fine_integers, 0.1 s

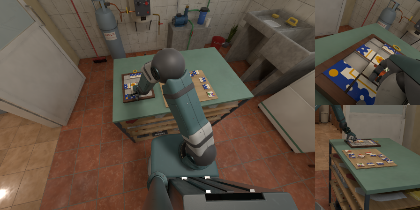R 505 345 18, -7 23 -97, 95 30 1, 29, tips 17 17 108, 16 78 111, 6 45 62. Base. Camera 6 171 723, 50 -1 -86, -2 -100 0
50546,34477,1814,-17398,-23715,-2194,2939,1697,1731,10780,1637,7847,11063,648,4493,6246,0,0,0

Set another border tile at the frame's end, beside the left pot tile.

50439,34569,1694,-17394,-23696,-2118,3115,1715,1738,10787,1619,8157,11286,644,4496,6281,2,0,-1
